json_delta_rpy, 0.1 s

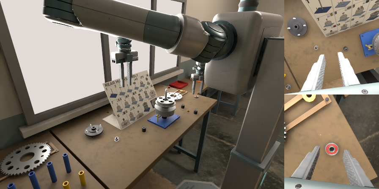R 461 -427 47, 0 1 -100, -50 -86 -1, 57. L 438 318 299, 0 0 -100, -1 -100 0, 32. Base. Camera -228 752 579, 71 -58 -40, -63 -78 1

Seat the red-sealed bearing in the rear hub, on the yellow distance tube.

{"right": {"position": {"x": -0.9, "y": 0.7, "z": -7.9}}}
